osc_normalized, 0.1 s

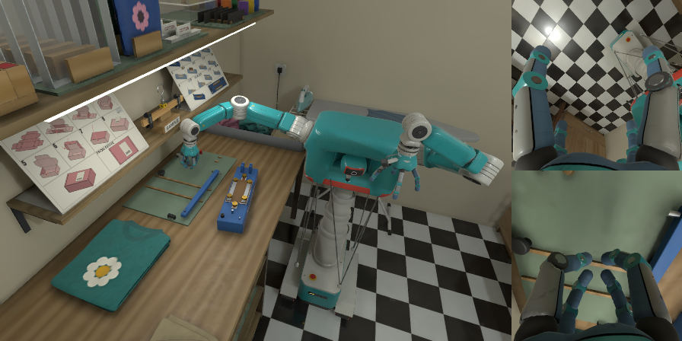R 254 -757 916, 0 -11 -99, 57 81 -9, 20, tips 0 -17 123, 17 0 123, 0 16 123, -16 0 123. L 399 131 1164, 1 0 -100, 0 -100 0, 126, tips 0 73 123, 73 0 123, 0 -73 123, -73 0 123. Base. Camera 1317 -78 1773, -78 -24 -58, -32 95 4

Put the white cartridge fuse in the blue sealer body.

[-0.111, -0.076, 0.002, -0.086, -0.001, 0.000, 0.68, 0.000, 0.000, 0.000, 0.000, 0.000, 0.000, 0.000, 0.000, 0.000, 0.000, 0.000, 0.000, 0.000, 0.000, 0.000, 0.000, 0.000, 0.000, -1.00, 0.000, 0.000, 0.000, 0.000, 0.000, 0.000, 0.000, 0.000, 0.000, 0.000, 0.000, 0.000, 0.000, 0.000, 0.000]
